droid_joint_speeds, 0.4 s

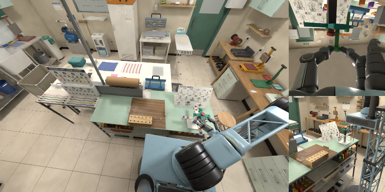R joints 56 76 -13 116 99 99 80, 476 -320 1193, 93 35 -9, -36 93 0, 15, tips 0 -21 175, 30 102 174, 0 17 177, -30 94 177. Torso joints 948. Base. Camera 12 215 2090, 58 10 -81, 16 -99 0

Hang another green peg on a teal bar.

[0.15, 0.10, 0.15, -0.11, -0.06, -0.16, -0.04, 1.00, 0.000, 0.000, 0.000, 0.000, 0.000, 0.000, 0.000, 0.000, 0.000, 0.000, 0.000, 0.000, 0.001, 0.000, 0.000, 0.000]
